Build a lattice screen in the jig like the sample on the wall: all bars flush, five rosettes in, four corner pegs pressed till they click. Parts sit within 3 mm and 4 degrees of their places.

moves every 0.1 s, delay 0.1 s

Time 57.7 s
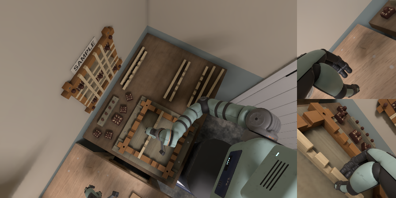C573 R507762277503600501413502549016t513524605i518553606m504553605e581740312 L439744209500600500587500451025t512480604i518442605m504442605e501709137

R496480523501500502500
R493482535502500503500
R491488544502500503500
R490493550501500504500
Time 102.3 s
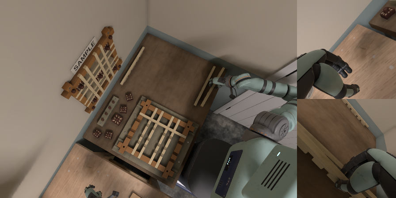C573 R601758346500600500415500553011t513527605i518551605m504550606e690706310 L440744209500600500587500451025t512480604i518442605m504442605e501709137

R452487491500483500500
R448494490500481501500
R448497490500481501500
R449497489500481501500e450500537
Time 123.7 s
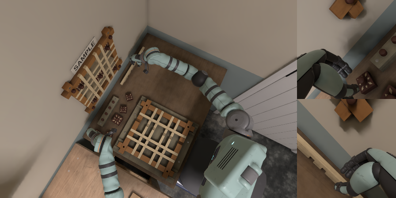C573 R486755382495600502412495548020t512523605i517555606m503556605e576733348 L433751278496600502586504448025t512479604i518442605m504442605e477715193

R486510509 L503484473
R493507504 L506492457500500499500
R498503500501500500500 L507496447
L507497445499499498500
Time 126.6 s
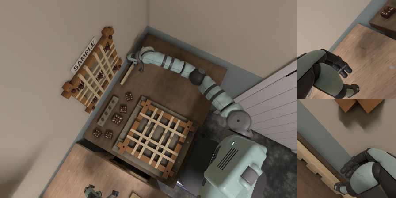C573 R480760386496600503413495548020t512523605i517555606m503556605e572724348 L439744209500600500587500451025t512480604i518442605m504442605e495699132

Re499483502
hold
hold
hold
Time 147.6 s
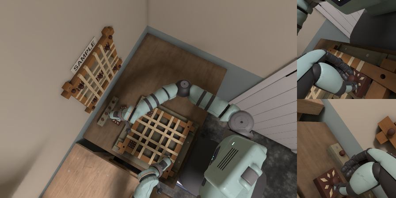C573 R458758300496600501403496525024t513521605i518557605m503558606e549718329 L524752239504600503423505436011t512474605i518449606m503451605e481723158

R502506500 L501505500
L501504500
L501502500
hold
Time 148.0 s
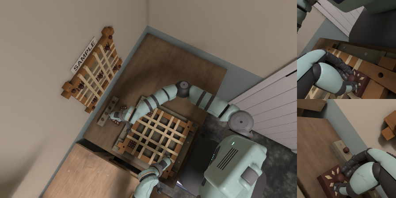C573 R458762300496600501403496524024t513521605i518557605m503558606e550720329 L525755240504600503423505436011t512474605i518449606m503451605e482725157

hold
Rt500504500i500499501m500496500 L502505500
R501499500t500506500i500497501m500494500 L502510500t501497499i500502499
Ri500496500m500494499 L501506500t500499500i500501500
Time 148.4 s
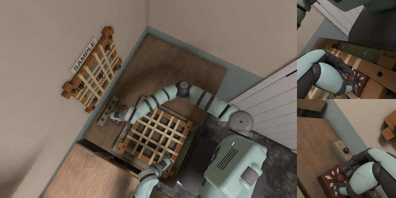C573 R458762300496600501403496524023t513521605i518557605m503557606e550720329 L525757240504600503423505436011t512474605i518449606m503451605e482726157

Rt500506500i500494500m500493500 Lt500501500i500499500m500499500
Rt500505500i500494500m500494500 Lt500501500i500499500m500498500
Rt500502500i500496500m500494500 L502497500t500502500i500498500m500497500
Rt500503499m500499499 L501493500t500503500i500497500m500497500
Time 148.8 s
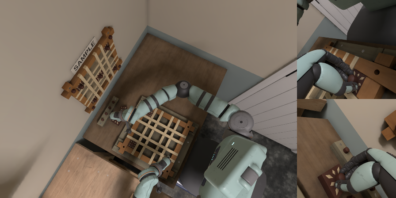C573 R458763300496600501403496524011t513527605i518553606m503549606e549720328 L525759240504600503423505436013t512475605i518448606m503450605e482727157

R502499500 L500489501t500505500i500494500m500494500
L495484502500497500500m500494500
R502498500t500504499 L488482503499494500500t501500499i500500499m500498500
R501492500 L476487506499490500500t501500499i500500499m500498500
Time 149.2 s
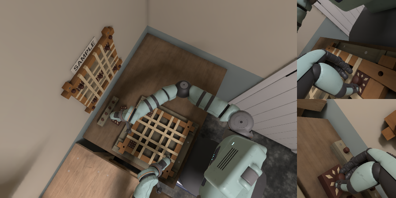C573 R458763300496600501403496524011t513527605i518552606m503549605e550720329 L523755240504600503425505435023t512479605i518442606m503444605e482724157

R502485500 L464494510500485500500
R504478498 L457497511500482500500
R509473496 L454498511500481501500
R523472491500499500500 L454499511500481501500
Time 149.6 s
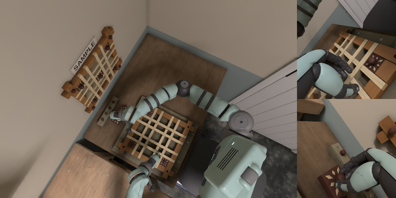C573 R459757299496600501403495524011t513527605i518552606m503549605e550718329 L508751244504600503440505420023t513479604i518443605m503443605e482720155

R536475486 L456499512500481501500
R545482482500498499500e514487517 L458499515500480501500
R549491480500498499500e514489516 L462499519500480502500
R550496479500498499500 L471498528500481502500
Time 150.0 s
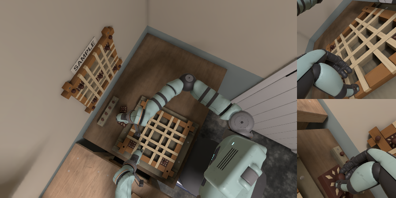C573 R472748293495600501403495523011t513527605i518552606m503549605e555712336 L488751250503600503465504406024t513479604i518443605m503443605e482720156

R551499479 L481499538500481501500
R551499479500498498500 L487499545500481501500
R551500478 L490498548501481502500
R550504478499498499500 L491498548501480502500
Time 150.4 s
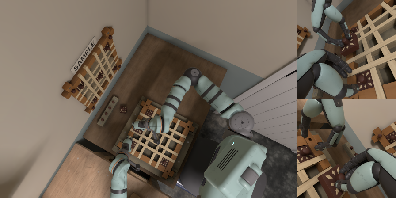C573 R491747284495600501402495521011t513527605i518552606m503549605e560708341 L479752263502600503490503401024t513479604i518443605m503443605e478719169

R547507480499498499500 L491498548501480501500
R535509485 L491498548501481501500
R522509491500499499500 L491499548500481502500
R511505495 L491500547500481502500
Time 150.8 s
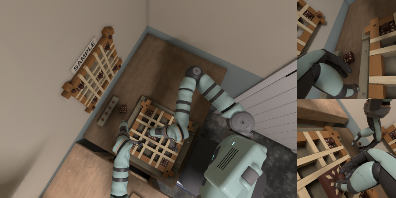C573 R513750275495600501402495518011t513527605i518552606m503549605e561705342 L473751287501600503523503403024t513479604i518443605m503443605e477718189

L491501547501481502500
R501498499500500499500 L492505544501482502500
L494508539501484502500
L497508526501489502500
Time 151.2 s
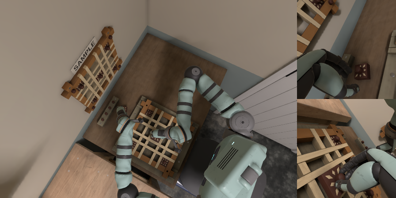C573 R515752274496600501402496517011t513527605i518552606m503549605e560706341 L469752305499600502546502411024t513479604i518443605m503442605e483716211

L499506513501494501500
hold
L501500500
L501499499
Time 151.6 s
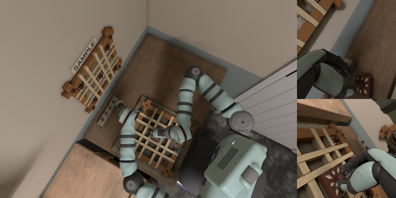C573 R515752274496600500402496517011t513527605i518552606m503549605e560706341 L467756315499600502558503419024t513479604i518443605m503442605e487717220

hold
hold
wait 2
R500499498 L501498498
hold
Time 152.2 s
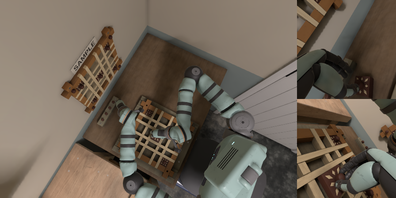C573 R515752274496600500402496517011t513527605i518552606m503549605e560706341 L467756315498600503558504419024t513479604i518443605m503442605e487717220

hold
hold
R502500500498500501500 L500504498500500501500
R503502500496500502500 L499510497501499501500
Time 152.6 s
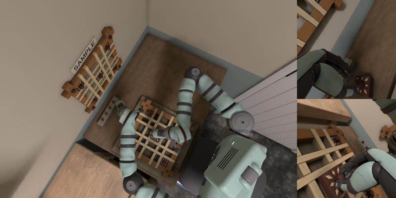C573 R515752274496600500402496517011t513527605i518552606m503549605e560706341 L467756315498600503558504419024t513479604i518443605m503442605e487717220

R502504500497500501500 L500512498
R501505499 L500511499
R501506499 L501506499
R501505499
